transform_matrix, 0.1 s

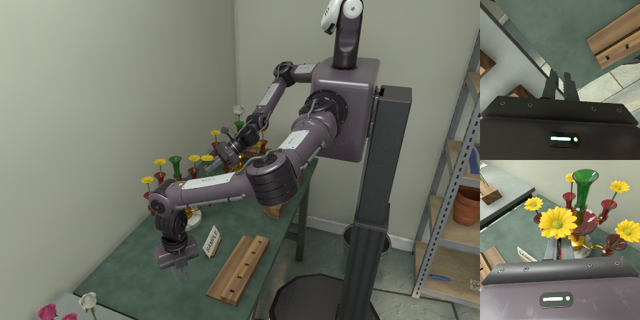R 515 91 265, 60 62 -50, 71 -70 -1, 5. L 376 541 191, 0 0 -100, -66 -75 0, 12. Base. Camera -72 1105 984, 35 -79 -51, -92 -39 -3
right matrix: 0.355 0.713 0.605 0.515 0.354 -0.701 0.619 0.091 0.865 -0.005 -0.501 0.265; gripper: 0.005
left matrix: 0.753 -0.658 -0.003 0.376 -0.658 -0.753 0.000 0.541 -0.002 0.001 -1.000 0.191; gripper: 0.012
base: 0.000 0.000 0.000

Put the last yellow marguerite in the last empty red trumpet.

right matrix: 0.355 0.713 0.605 0.514 0.354 -0.702 0.618 0.091 0.865 -0.005 -0.501 0.241; gripper: 0.007
left matrix: 0.753 -0.658 -0.002 0.376 -0.658 -0.753 0.000 0.541 -0.002 0.001 -1.000 0.191
